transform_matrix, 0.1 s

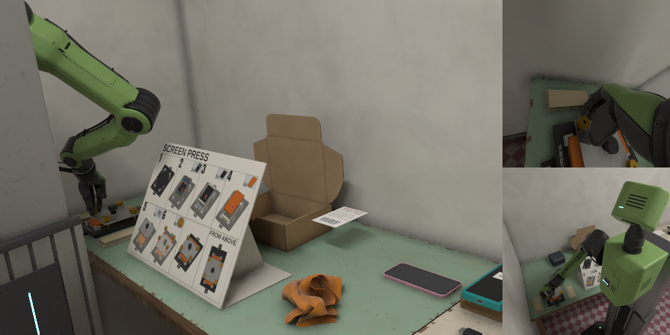R 285 -409 49, -3 5 -100, 65 -76 -5, 28, tips 13 25 124, 25 68 126, 6 67 125, -10 40 61. Base. Camera -1096 344 528, 66 -70 -26, -74 -66 -10
matrix: 0.759 0.650 -0.029 0.285 0.651 -0.758 0.046 -0.409 0.008 -0.053 -0.999 0.049; gripper: 0.028; thumb: 0.013 0.025 0.124; index: 0.025 0.068 0.126; middle: 0.006 0.067 0.125; ring: -0.010 0.040 0.061
base: 0.000 0.000 0.000

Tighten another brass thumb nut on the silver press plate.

matrix: 0.724 0.690 -0.024 0.285 0.690 -0.723 0.038 -0.409 0.009 -0.044 -0.999 0.049; thumb: 0.015 0.026 0.124; index: 0.024 0.068 0.126; middle: 0.006 0.068 0.125; ring: -0.010 0.040 0.065
base: 0.000 0.000 0.001
